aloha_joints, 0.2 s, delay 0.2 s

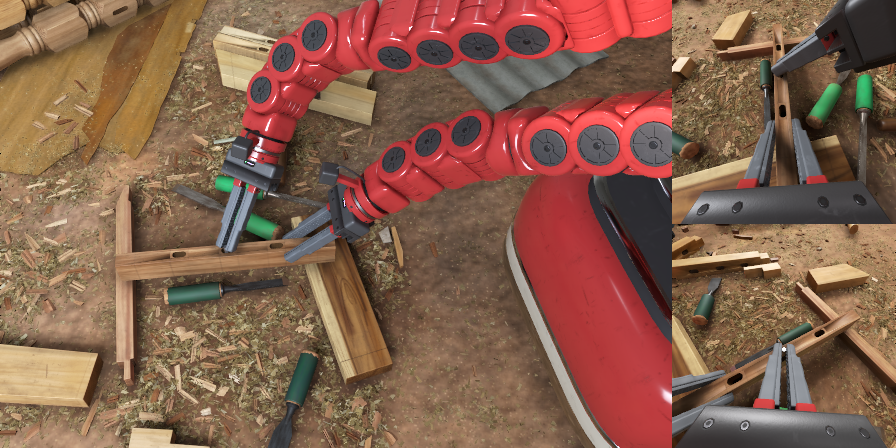R joints 5 19 13 0 68 -23 69, 686 -237 87, 46 56 -69, 77 -64 0, 6. L joints -83 18 16 -2 136 10 91, 589 -223 65, 72 -6 -69, -9 -100 -1, 23. Torso joints 65. Camera 674 348 937, -15 -56 -81, -98 22 3
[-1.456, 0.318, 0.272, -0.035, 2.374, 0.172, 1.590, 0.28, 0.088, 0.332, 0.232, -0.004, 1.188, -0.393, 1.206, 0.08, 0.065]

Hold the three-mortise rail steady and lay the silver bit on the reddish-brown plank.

[-1.452, 0.318, 0.270, -0.035, 2.373, 0.173, 1.588, 0.21, -0.020, 0.327, 0.295, -0.002, 1.242, -0.407, 1.219, 0.08, 0.064]
